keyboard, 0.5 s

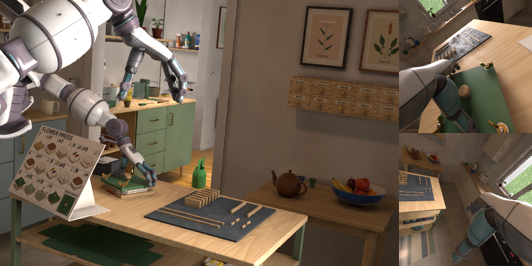R -111 155 1305, 1 100 -1, 94 -1 33, 119, tips 21 -14 152, 30 130 154, 6 130 155. L -242 650 2172, -2 100 0, -87 -2 49, 119, tips 24 45 130, 30 -160 131, 6 -160 131. Base. Camera 687, 2 18 98, 100 -8 0

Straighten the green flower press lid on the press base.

L> r28 e7 thumb -4 0 0
